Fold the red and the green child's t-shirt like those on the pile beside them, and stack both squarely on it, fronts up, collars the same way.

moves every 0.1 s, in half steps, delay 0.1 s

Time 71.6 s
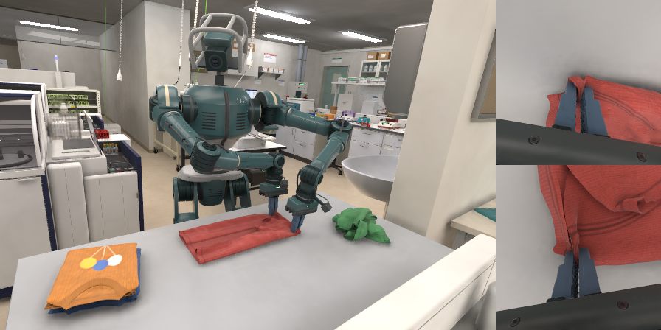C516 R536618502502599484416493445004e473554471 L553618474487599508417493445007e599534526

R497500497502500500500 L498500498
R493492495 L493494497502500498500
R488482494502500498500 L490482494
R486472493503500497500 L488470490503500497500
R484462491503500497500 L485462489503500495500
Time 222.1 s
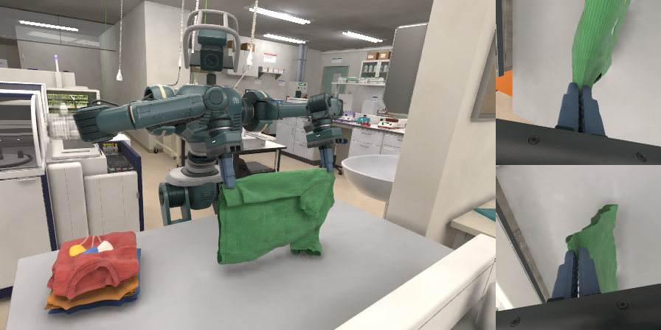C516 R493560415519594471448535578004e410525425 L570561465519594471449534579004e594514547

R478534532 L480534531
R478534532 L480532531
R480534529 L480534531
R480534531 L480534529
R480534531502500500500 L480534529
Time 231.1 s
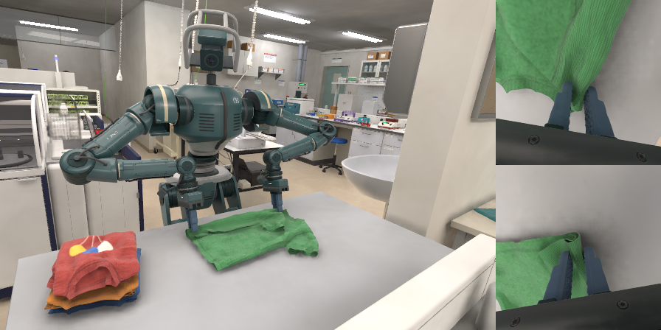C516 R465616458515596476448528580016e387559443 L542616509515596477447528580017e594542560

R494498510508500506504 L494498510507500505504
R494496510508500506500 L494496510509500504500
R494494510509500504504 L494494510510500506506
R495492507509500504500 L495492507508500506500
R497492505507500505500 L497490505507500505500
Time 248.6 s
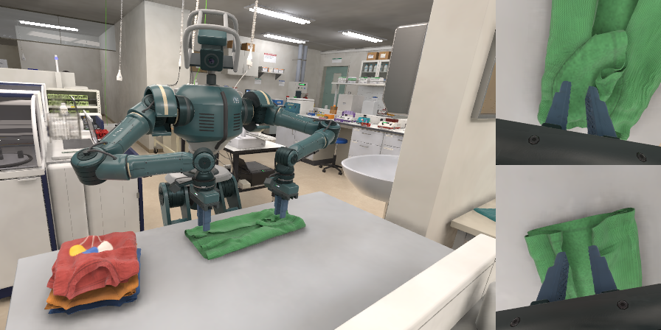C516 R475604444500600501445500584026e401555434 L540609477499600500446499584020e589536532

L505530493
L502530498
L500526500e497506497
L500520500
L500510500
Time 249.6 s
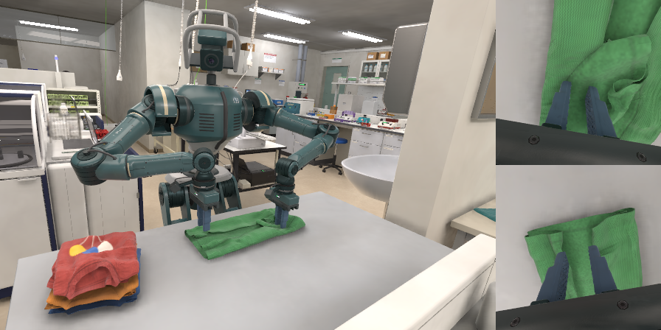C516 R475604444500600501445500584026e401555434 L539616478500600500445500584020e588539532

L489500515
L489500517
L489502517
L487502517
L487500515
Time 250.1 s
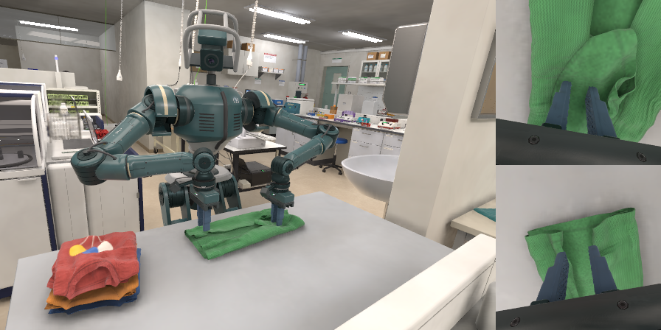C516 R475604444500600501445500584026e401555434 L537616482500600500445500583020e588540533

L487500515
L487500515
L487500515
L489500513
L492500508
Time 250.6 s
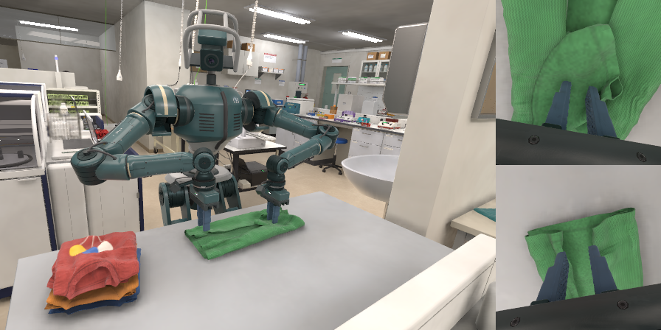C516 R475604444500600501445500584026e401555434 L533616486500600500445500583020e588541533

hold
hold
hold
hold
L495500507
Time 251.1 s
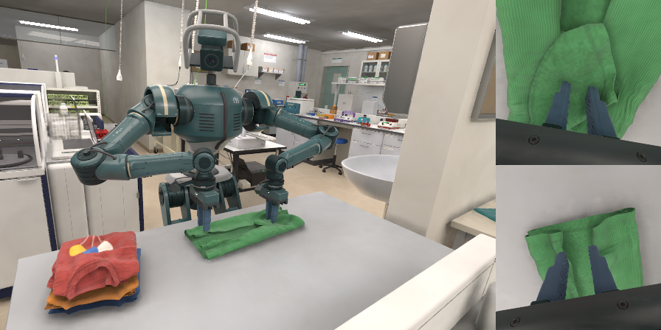C516 R475604444500600501445500584026e401555434 L533616487500600500445500583020e588541533

L491500514
L490498521
L492494520500498500504
L496482517500494500500
L499468513500492500500
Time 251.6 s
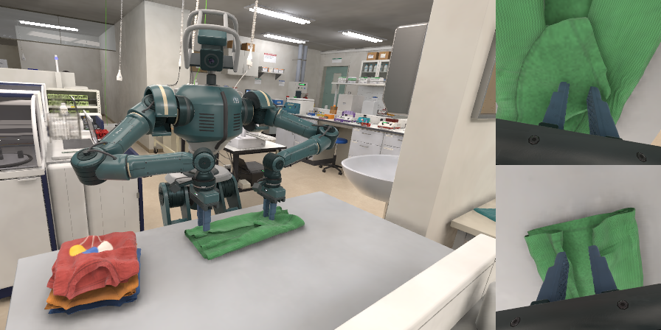C516 R475604444500600501445500584026e401555434 L531613491500600500443500582024e589541535

L502458510500492500500
L502456508500492500500
L503460505500494500500
L503470503502496500503
L502484502
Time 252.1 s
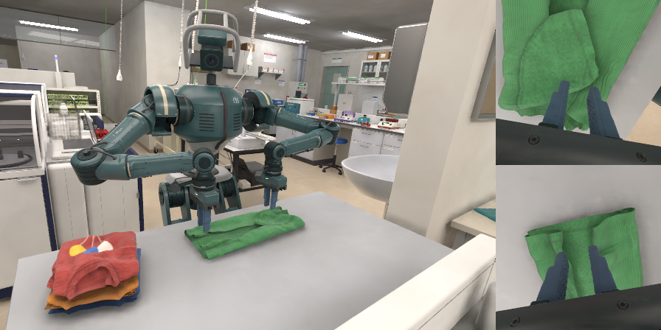C516 R475604444500600501445500584026e401555434 L531604493500600500438500579025e591536537

hold
L500500500
hold
hold
hold
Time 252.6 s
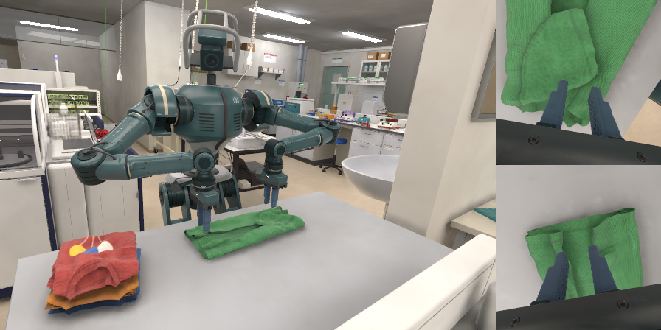C516 R475604444500600501445500584026e401555434 L531603493500600500438500579027e591536537

B499502496
B497509485
B494517470
B492524457
B490529450
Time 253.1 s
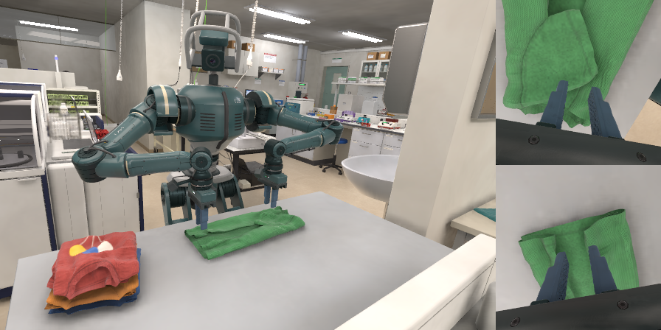C516 R471604449500600501452500588026e397555445 L531603493500600500445500583027e594536532

B490530448
B491526453
B494520464
B496511479
hold
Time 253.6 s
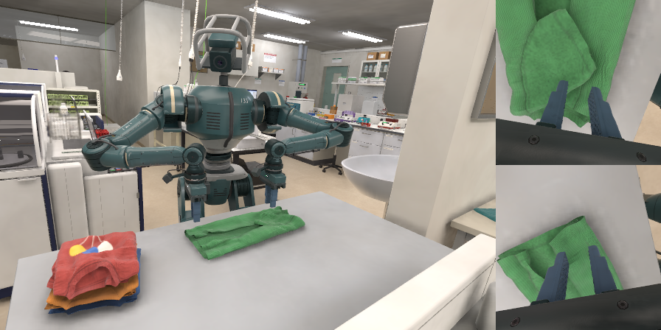C516 R466604459500600500466500594026e391555466 L532603493500600500458500591027e599536523

hold
hold
hold
hold
hold
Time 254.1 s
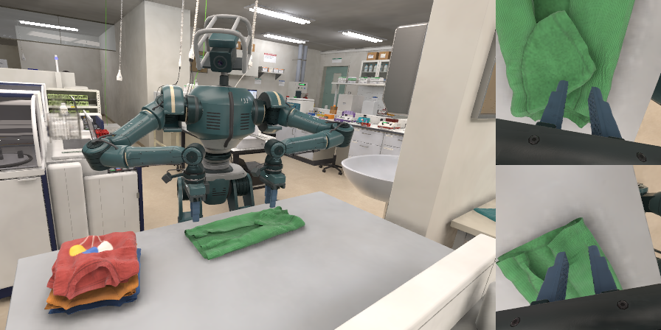C516 R465604458500600500466500594026e391555466 L531603493500600500458500591027e599536523

R507498503500496500500 L504498499500496500500
R514496507500490500500 L510498498500490500500
R522494514498482500500 L517496494502484500500
R531494518498476498503 L521494493502478502503
R538494522498470498500 L524494490502474502500
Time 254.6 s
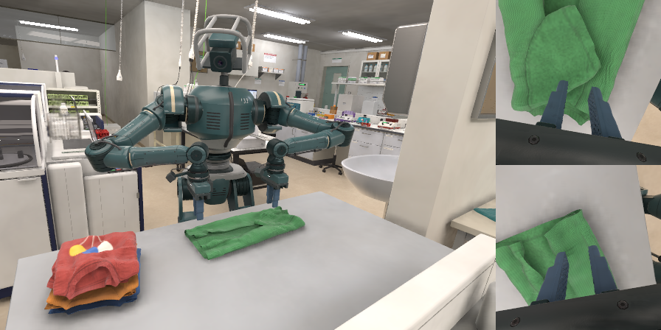C516 R471603461501600500452501588029e395556464 L535602492500600501446499584030e601535525

R542492523496468501500 L526494490502472500500
R545492525496466501500 L526494490502470500500
R545494527498466498500 L526496490502468502500
R545496527498466498500 L527498492502468502500
R547496528496466499503 L524498490502470500500
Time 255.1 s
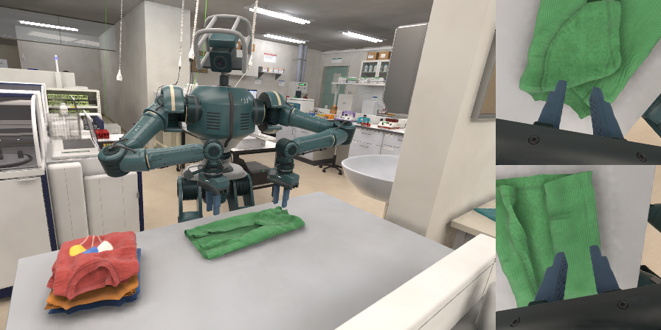C516 R482601468501600497430503571029e408558460 L542601490499600503426497567030e603535530

R547496528496466499500 L523498491502470500503
R545498529498466500500 L521498491502470502504
R546498531498468500500 L521498491502470502500
R548498532498468498500 L520500489502470500500
R548498530498466498500 L518500490502470500500
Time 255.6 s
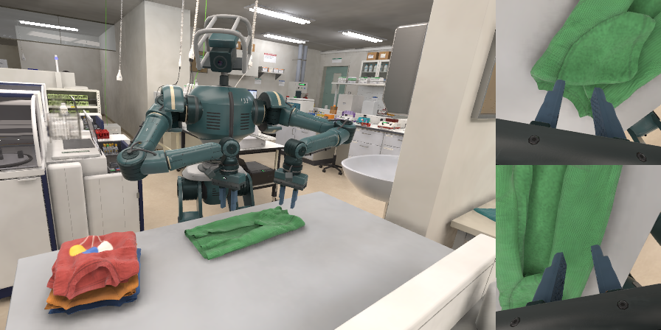C516 R496601476503600495410505543032e423559458 L548601487497600505409495542034e605535533

R548500530498466498504 L516500490502468500500
R548500532496466499500 L514500491502468500500
R549500534496466501504 L514500489504468499504
R551502534496466501500 L512502489504468499500e502494500
R551504534496466501500 L512504489504466499505
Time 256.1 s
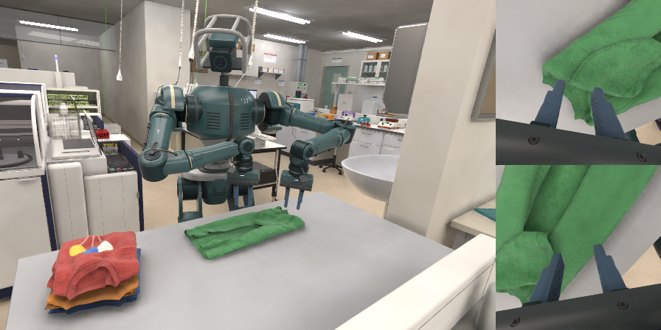C516 R508601484504600493401505515038e439559458 L551601484496600507401495515034e605534534

R551506534496468501500 L512504491504466499500
R551506536496468501503 L510506492504466499507
R552508538496466501500 L510508492504468499500
R552508538496466499500 L510510490503468497505
R552510538496466499500 L510512492503466497500
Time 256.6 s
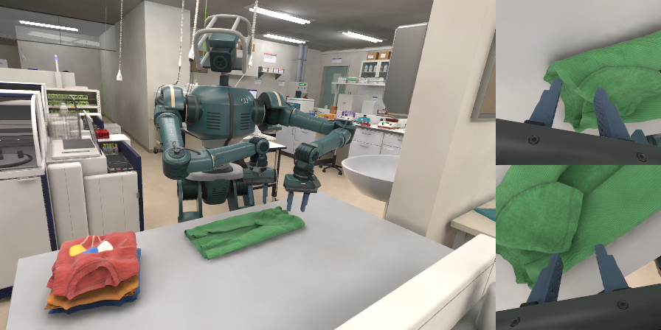C516 R522603494505599491401503484041e455557462 L554603482495599509401496484042e605535533

R553512537496466501503 L508512492504466499500
R554514539496468501500 L508512492504466499500
R554512539496468501500 L508514492504468499500
R549512536496470499500 L506512492504470499500
R542512532496474499500 L505512495504474499503
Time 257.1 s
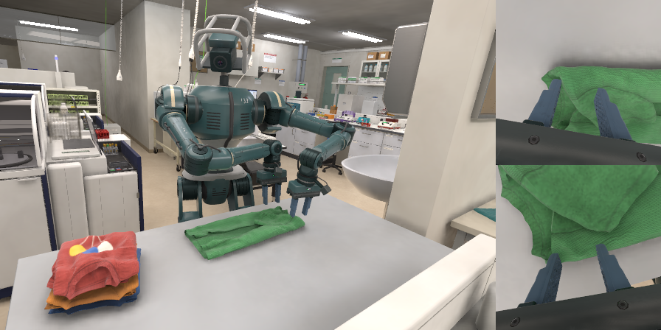C516 R537606504506599489411501455044e470555470 L556606480493599511411499455042e604537533

R532508524498480500500 L503508495502480498500
R522506517498486500500 L503506497502486498500
R512502510
hold
R500500500
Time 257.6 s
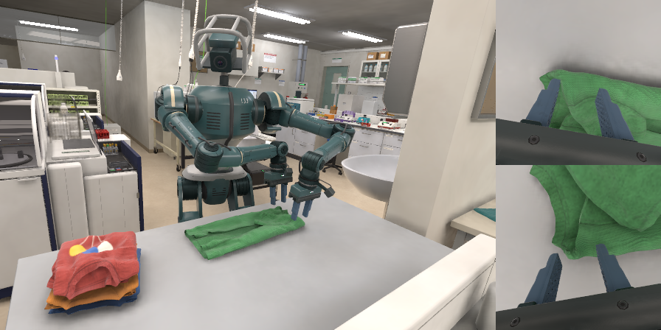C516 R542607508507599488416500446044e475554473 L557607479493599512416500445045e604538532

hold
R500502500 L500502500
R498512500498500502500 L500512500498500502500
R498522500499500504500 L498522502497500505500
R498526500497500505500 L500528502495500507500
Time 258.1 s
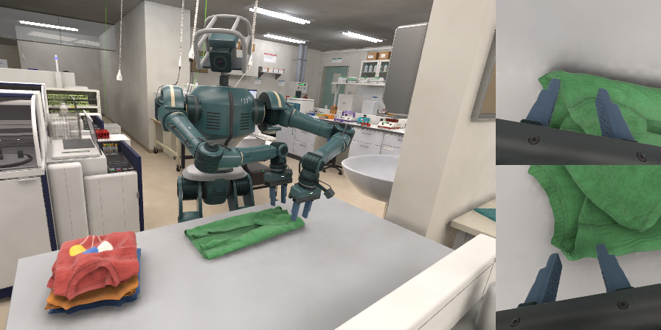C516 R542610508506599488416498446044e475555474 L557610479491599511416498445045e604539533

R498526498497500505500 L500528502495500505500
R498528500497500505500 L500528502497498505500
R498526500497500505500 L500526502497500505500
R500516500 L500516502
L500504500498500502497
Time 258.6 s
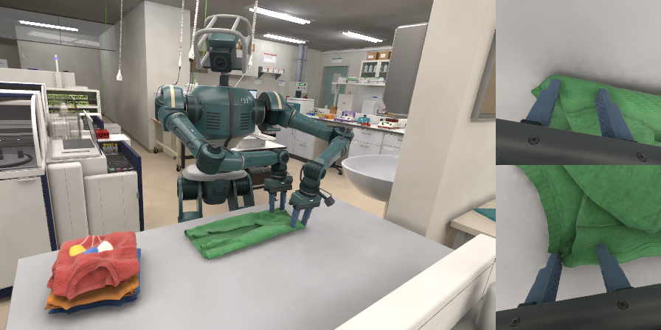C516 R541616508502599485416493446044e476557476 L557616480487599508416493445045e604542536

L500500500500500500509
L500500500500500500490
hold
hold
L500500500500500500510
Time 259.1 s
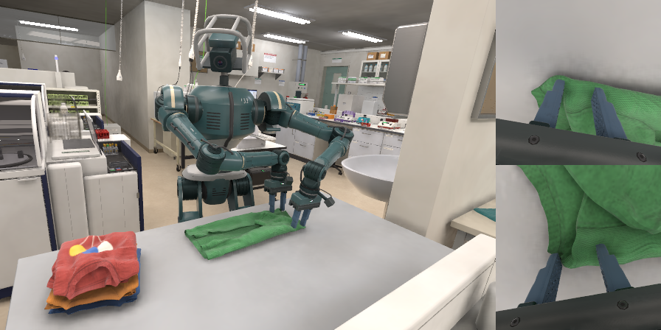C516 R541616508502599485416494446044e476557476 L557616480486599508417493445035e604542536

hold
hold
hold
L500502500
R500504500 L500504500
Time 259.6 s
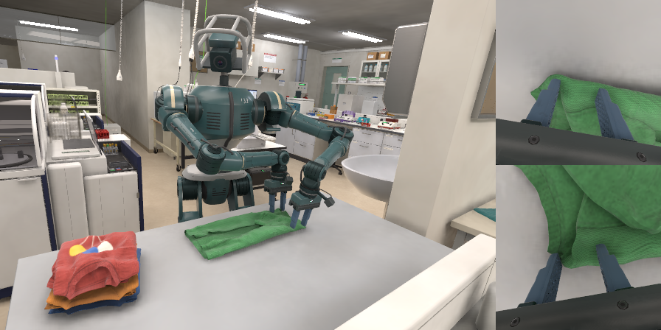C516 R541616508502599485416494446044e476557476 L557616480486599508417493445045e604542536

R500506500 L498506500
R500506500 L498506500
R500506500 L498508500
R500508498 L500508500
R500508498 L500506500
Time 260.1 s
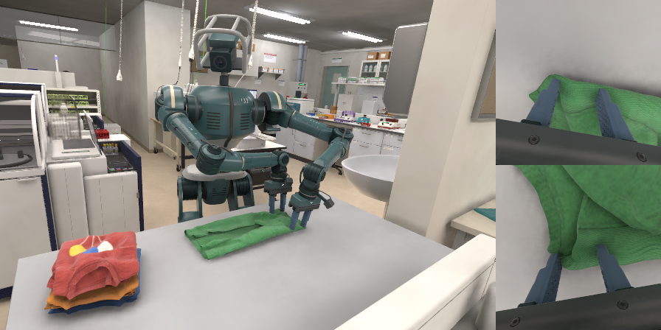C516 R541618507502599485416494446044e476557477 L557618480486599508417493445045e604543536

R500506498 L498506500
R500506500500500500494 L498506500500500500492
R500506498
hold
hold
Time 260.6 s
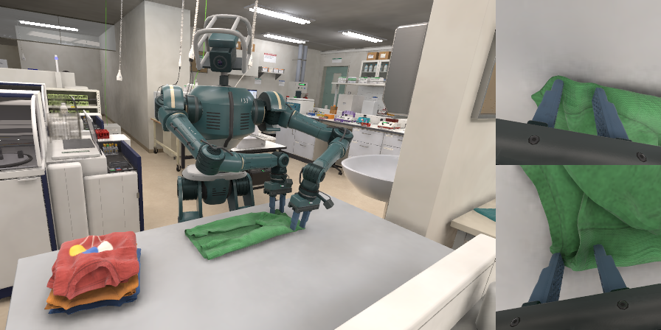C516 R541619507502599485416494446038e476557477 L557618480487599507417493445037e604543535

R500506498500500500494 L498506500500500502495
hold
hold
L498506500500500500500
R500504498500500502494 L498506500500500500494
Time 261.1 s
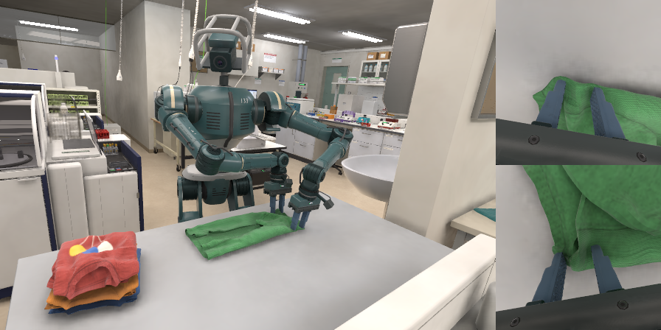C516 R541619507502599485416494446032e476557476 L556618480486599507417493445032e604543535

R498506498
hold
hold
R500504498500500500494 L498506498500500502494
hold
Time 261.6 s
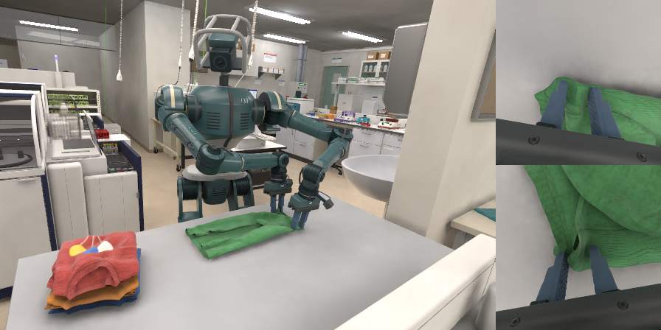C516 R541618507502599485416493445021e476557476 L556618479486599508417493445021e604543535

R500506498
L500506500500500500500
R498506498500500500493 L498506500500500500494
hold
hold
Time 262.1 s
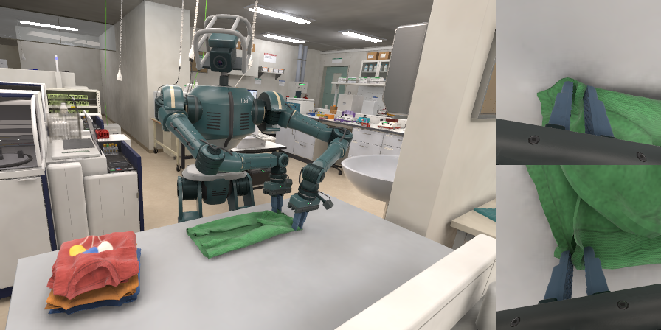C516 R541618507502599485417493445015e476557476 L556618479486599508417493445016e604543535

hold
R500506500502502500495 L498506500500500500494
hold
R498506498500500500500
hold
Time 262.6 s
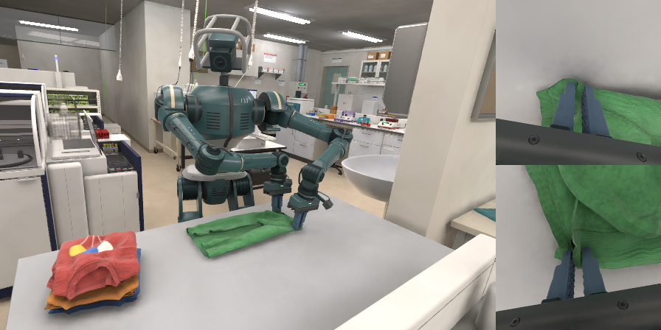C516 R541618507502599485416493446011e476557476 L556618479487599507417493445010e604543535

R500506498500500500496 L500506500500500502497
L498506500
hold
R498504498
L500506500
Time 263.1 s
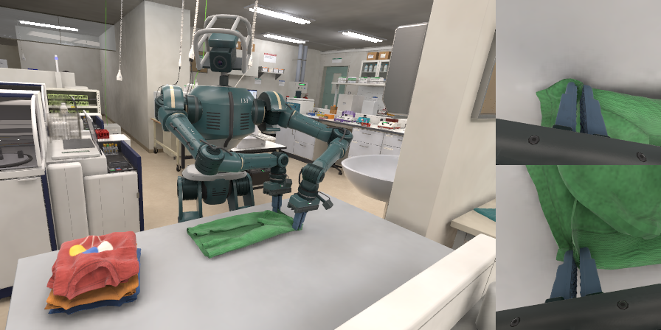C516 R540618507502599485416493446006e475557476 L556618479486599507417492445007e604543535

R500506498
L500506500
hold
hold
hold
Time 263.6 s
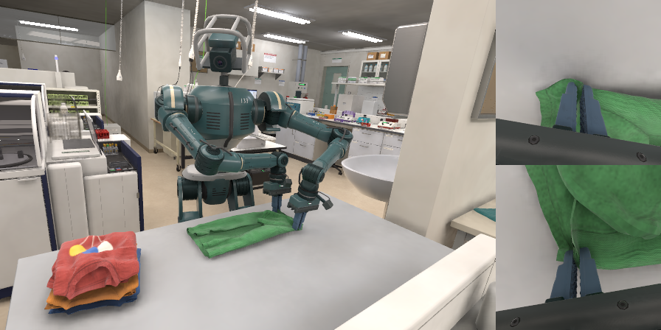C516 R540618507502599485416494446006e475557476 L556618479486599507417492445007e604543535

hold
hold
hold
hold
hold
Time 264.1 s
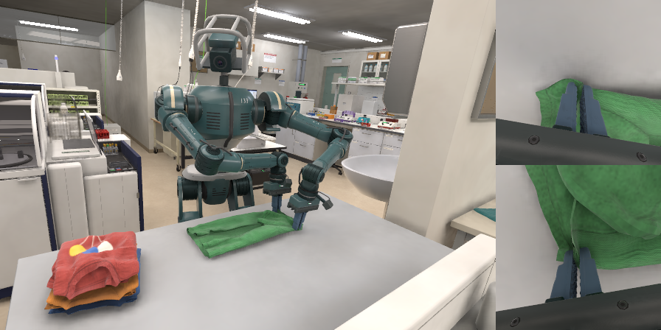C516 R540618507502599485416494446006e475557476 L556618479486599507417492445007e604543535

hold
hold
hold
hold
hold
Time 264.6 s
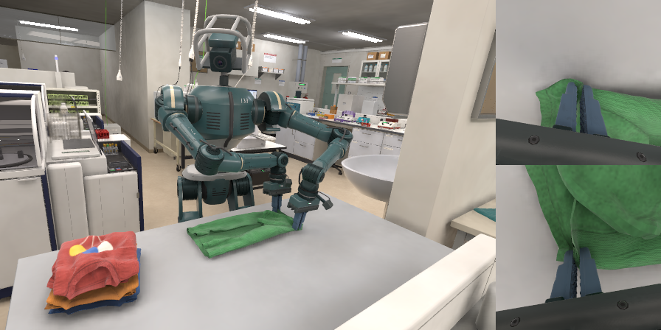C516 R540618507502599485416494446006e475557476 L556618479486599507417492445007e604543535

hold
hold
hold
hold
hold
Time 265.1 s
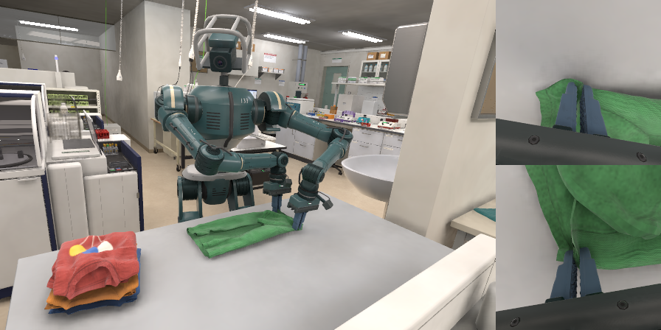C516 R540618507502599485416494446006e475557476 L556618479486599507417492445007e604543535

hold
hold
hold
hold
hold
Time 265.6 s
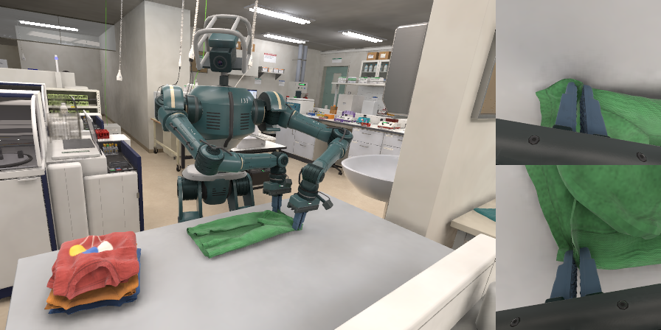C516 R540618507502599485416494446006e475557476 L556618479486599507417492445007e604543535

hold
hold
L500508500
hold
L500506500
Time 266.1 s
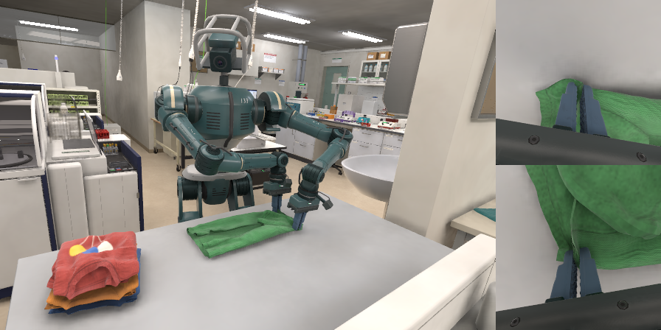C516 R540618507502599485416494446006e475557476 L556618479486599507417492445007e604543535

hold
hold
hold
hold
hold
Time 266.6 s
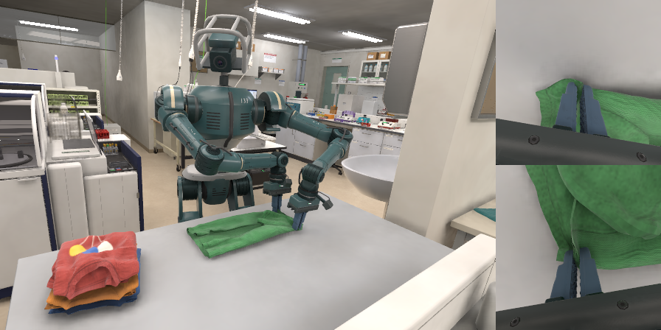C516 R540618507502599485416494446006e475557476 L556618479486599507417492445007e604543535

hold
hold
hold
hold
hold
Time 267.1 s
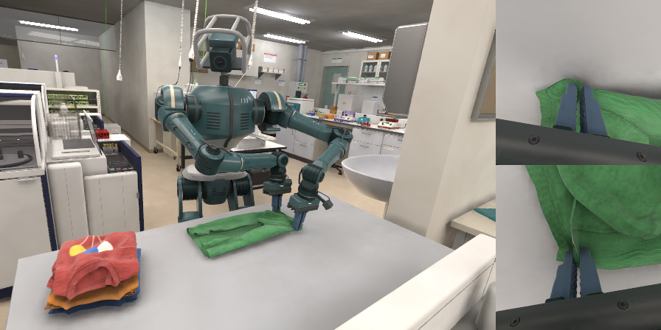C516 R540618507502599485416494446006e475557476 L556618479486599507417492445007e604543535

hold
hold
hold
hold
hold
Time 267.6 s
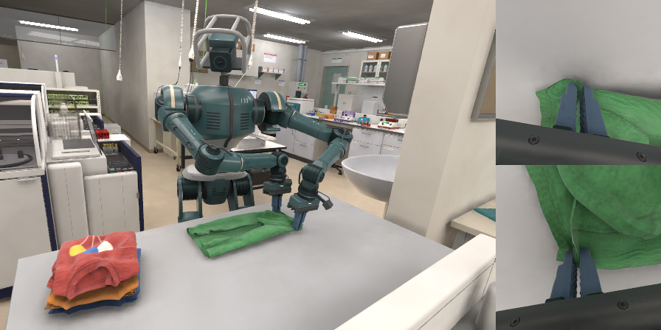C516 R540618507502599485416494446006e475557476 L556618479486599507417492445007e604543535

hold
hold
hold
hold
hold
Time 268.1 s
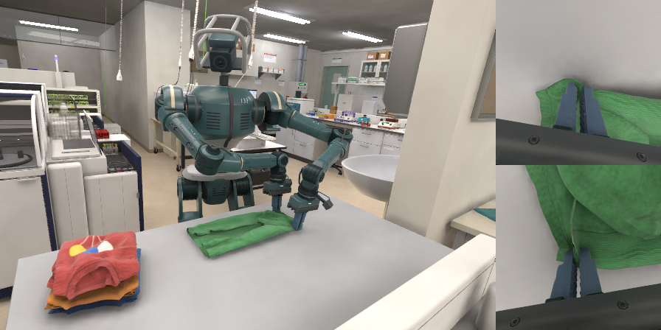C516 R540618507502599485416494446006e475557476 L556618479486599507417492445007e604543535

hold
hold
hold
hold
hold
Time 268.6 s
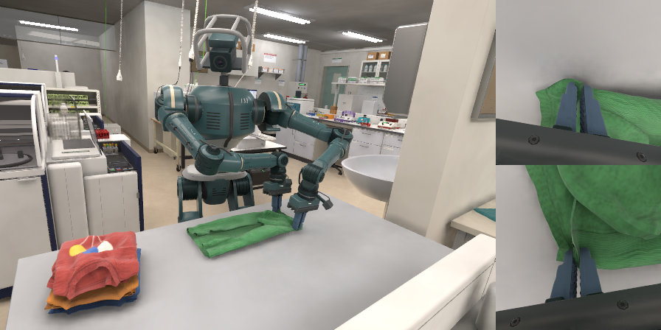C516 R540618507502599485416494446006e475557476 L556618479486599507417492445007e604543535

hold
hold
R495500497 L498500498502500498500
R493492495502500500500 L495494497
R488482492502500498500 L492482494502500498490
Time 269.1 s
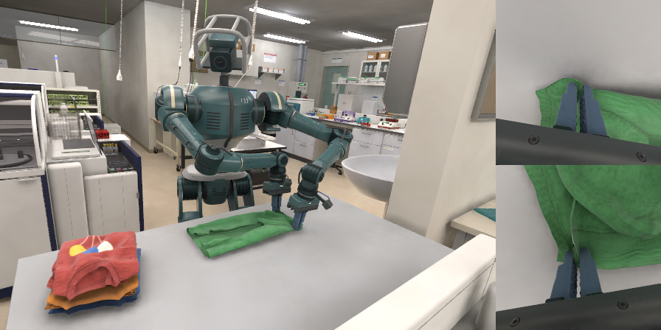C516 R539617506502599486416494446006e475557475 L555617479487599508417494445005e603543534

R486470493501500496500 L488470492502500498500
R484464491503500495500 L485464489503500495500
R481460488503500497500 L483460487503500495500
R477460487503498497500 L482458486503500495500
R477460487503498495500 L480460486505500495500
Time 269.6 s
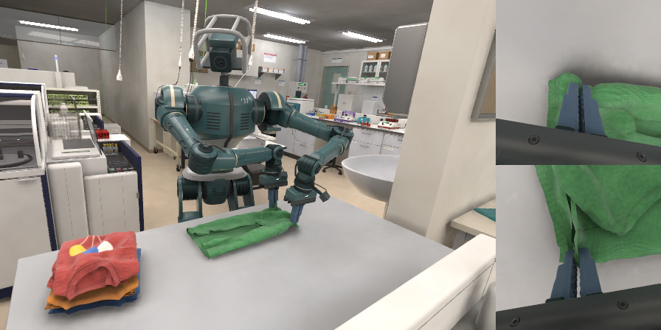C516 R535608504506599488416498445006e469554469 L551608476491599510416498445003e602540529

R476464485503500495500 L478462484505500495500
R476464483503500495500 L476464485503500495500
R474464483503500497500 L476464485503500495500
R472464484503500497500 L476464485503500495500
R472466484503500495500 L476466483503500495500
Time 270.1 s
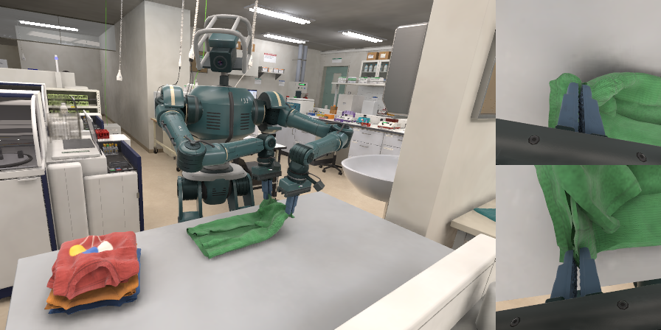C516 R528598499511599490417504445006e461551462 L545598472495599514416504445003e597537520

R471468482503500495500 L473468481503502495500
R471468480503500497500 L471468482503502495500
R469470480503500497500 L471470482503500495500
R471474482503500495500 L473472481503500495500
R476478483 L476476485503500495500
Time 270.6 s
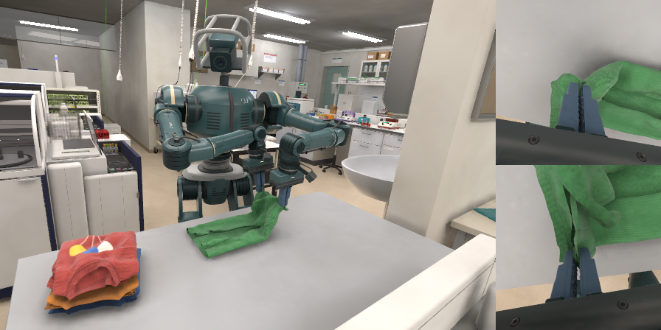C516 R520589494516599493417510445006e451548456 L537589467500599517416509446003e591533511

R481482488502498498500 L483482487
R486488493 L488490490502500498500
hold
R498498498 L498498498
hold
